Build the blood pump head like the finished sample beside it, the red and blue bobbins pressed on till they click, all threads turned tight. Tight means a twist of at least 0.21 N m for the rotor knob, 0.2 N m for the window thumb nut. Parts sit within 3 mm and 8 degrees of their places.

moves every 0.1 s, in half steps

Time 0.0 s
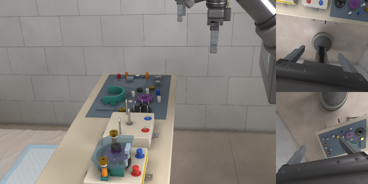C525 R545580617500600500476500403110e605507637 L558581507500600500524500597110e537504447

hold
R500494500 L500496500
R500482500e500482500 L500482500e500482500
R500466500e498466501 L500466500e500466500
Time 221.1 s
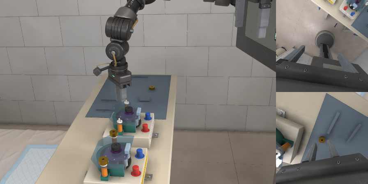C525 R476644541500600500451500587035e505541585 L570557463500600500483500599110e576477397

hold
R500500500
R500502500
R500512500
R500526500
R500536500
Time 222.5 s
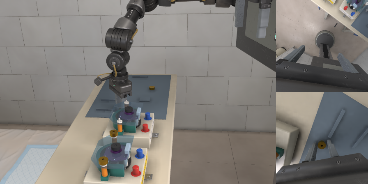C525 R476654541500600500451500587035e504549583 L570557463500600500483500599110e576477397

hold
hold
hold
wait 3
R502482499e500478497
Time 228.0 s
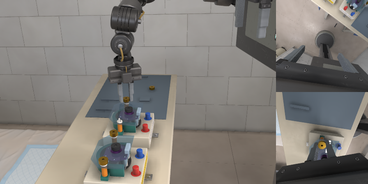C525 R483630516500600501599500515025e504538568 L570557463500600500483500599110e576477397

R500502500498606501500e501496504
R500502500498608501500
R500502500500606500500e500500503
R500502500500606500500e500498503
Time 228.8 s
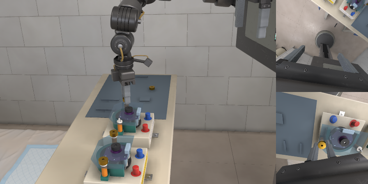C525 R483630516500600501521501402032e504539568 L570557463500600500483500599110e576477397

R500502500500524500500
hold
hold
R501498502
hold
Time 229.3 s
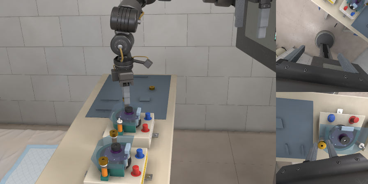C525 R483631516500600500517501401031e504539568 L570557463500600500483500599110e576477397

hold
hold
R500500500500454500500
R500500500500408500500
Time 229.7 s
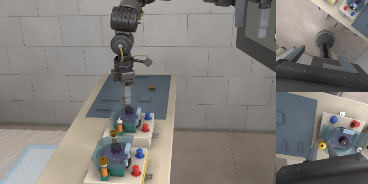C525 R483631516500600500538501408031e504538568 L570557463500600500483500599110e576477397

R500500500500388500500e504472492
R500498500500386500500
R502498499500384500500
R502500499500386500500
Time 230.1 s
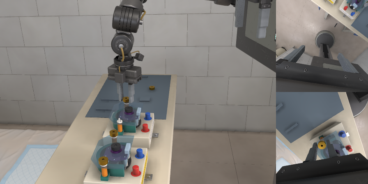C525 R483631516499600500594501466031e505533567 L570557463500600500483500599110e576477397

R500500500502386499500e505474483
R498500501502386499500
R500500500500384500500
R500500500500386500500e502492496
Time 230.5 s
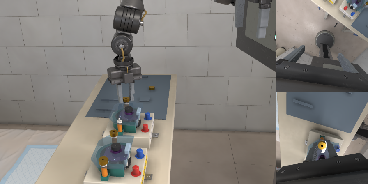C525 R483631516500600500588500547031e506528564 L570557463500600500483500599110e576477397

R500498500500384500500e500500503
R500500500500386500500
R501500502500384500500e500500503
R501500502500386500500
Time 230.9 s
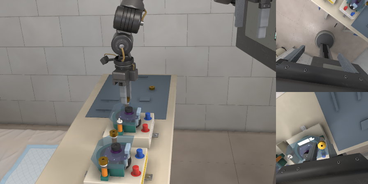C525 R483631516500600500524500597031e506528564 L570557463500600500483500599110e576477397

R500500500500388500500e500500500
R500500500500386500500e500502500
R500500500500386500500e500502500
R500498500500384500500e500502503
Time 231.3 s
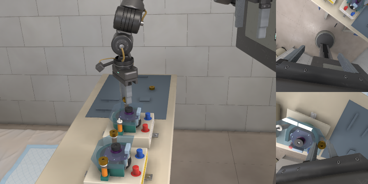C525 R483631516500600500445500583031e506528564 L570557463500600500483500599110e576477397

R500498500500384500500
R500500500500386500500e499504498
R502500499500386500500
R500500500500384500500e498506501
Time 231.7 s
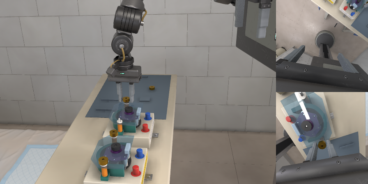C525 R483631516500600500401500515031e506528564 L570557463500600500483500599110e576477397

R500500500500386500500e498508504
R500500500500384500500
R501500502500386500500e500498497
R500500500500384500500
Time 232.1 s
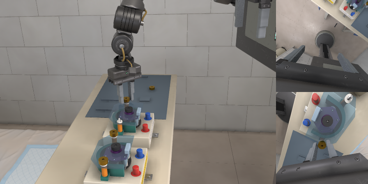C525 R483631516500600500422500437031e506528564 L570557463500600500483500599110e576477397

R500500500500386500500e502492493
R500498500501392502500
R500500500500432500500
R500500500502476499500
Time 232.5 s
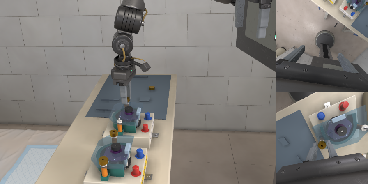C525 R483631516500600500473500404031e507525562 L570557463500600500483500599110e576477397

R500500500500496500500
R500498500500500500469
hold
hold
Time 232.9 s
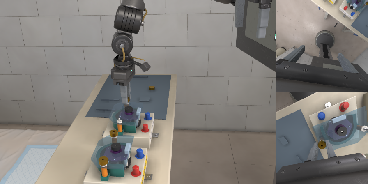C525 R483631516500600500474500404025e507525562 L570557463500600500483500599110e576477397

hold
hold
hold
R500500500500546500500
R500500500500592500500
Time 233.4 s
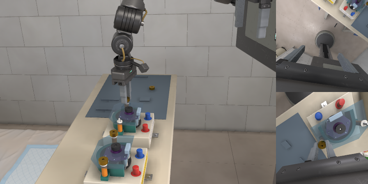C525 R483631516500600500453500412025e506526562 L570557463500600500483500599110e576477397

R500500500498612501500
R500500500498614501500
R500500500500616500500
R500500500500614500500
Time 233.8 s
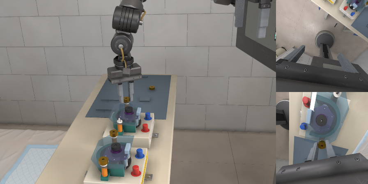C525 R483631516500600500406500465025e505532566 L570557463500600500483500599110e576477397

R500500500498616501500
R500500500498614501500e497518510
R500500500500614500500
R500500500500614500500
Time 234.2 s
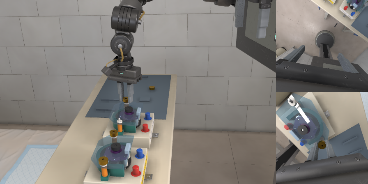C525 R483631516500600500411500546025e504536568 L570557463500600500483500599110e576477397

R500500500501614502500e498510504
R500500500501614502500e499506498
R500500500500616500500e500498500
R500500500500616500500e500500497
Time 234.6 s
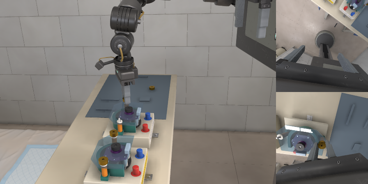C525 R483631516500600500485500599025e504538568 L570557463500600500483500599110e576477397

R500500500501614502500e500496497
R500500500498616501500e500502500
R500500500500614500500e500498497
R500500500500616500500e500500500
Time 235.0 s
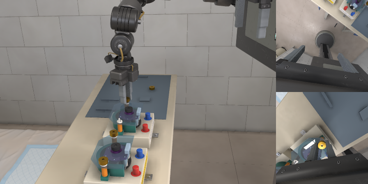C525 R483631516500600500563500577025e504538568 L570557463500600500483500599110e576477397

R500500500500614500500e500498500
R500500500500614500500e500500500
R500500500500616500500e500498500
R500500500500616500500e500502503
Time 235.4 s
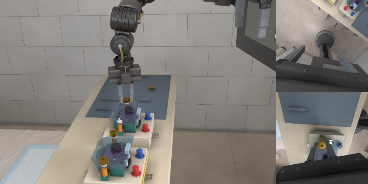C525 R483631516500600500600500505025e504538568 L570557463500600500483500599110e576477397

R500500500501614502500e500502500
R500498500498616501500e500504503
R500498500498616501500e500500500
R500498500500614500500e500500500
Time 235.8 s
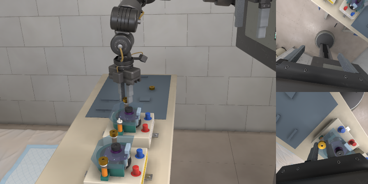C525 R483631516500600500571500429025e504538568 L570557463500600500483500599110e576477397

R500498500500614500500
R500498500500608500510e499512506
R500498500500570500507
R500498500500528500500
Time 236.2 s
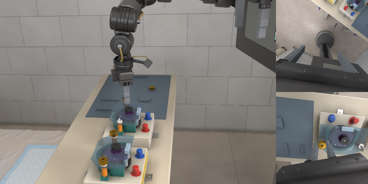C525 R483631516500600500517500401031e504540569 L570557463500600500483500599110e577478397

hold
hold
hold
R501500502500452500500
R501500502500406500500
